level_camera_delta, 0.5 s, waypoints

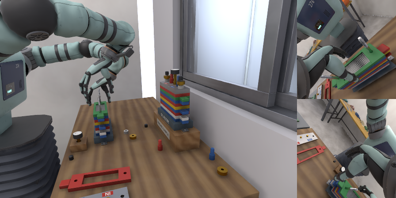R -171 140 577, 0 100 1, -91 1 -41, 71, tips 13 -2 104, 20 81 105, 6 81 105. L -229 229 765, 0 100 -1, 95 0 32, 72, tips 13 3 105, 20 -81 105, 5 -81 105. Base. Camera 1180, -1 28 96, 100 5 0

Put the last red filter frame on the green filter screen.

R500563431498420500500t500499500i500500500m500499500 L474433588500428500499t500500500i500500500m500499500 B500500500
